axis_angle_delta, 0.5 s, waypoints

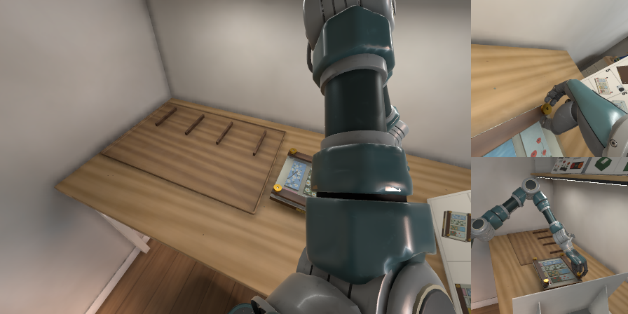R 139 -652 69, 0 1 -100, -45 -89 -1, 30, tips 15 24 124, 24 70 126, 6 70 126, -10 40 66, -21 39 59. Base. Head -38 46. Camera 117 -54 557, 54 -42 -72, -61 -79 0

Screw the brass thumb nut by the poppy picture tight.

position: -0.1 -0.2 0.2; rotation: -0.02 0.00 1.00 32.7; gripper: 3.1; thumb: 0.0 0.0 0.0; index: 0.0 0.0 0.0; middle: 0.0 0.0 0.0; ring: 0.0 0.0 0.0; little: 0.0 0.0 0.0
base: 0.0 0.0 0.0
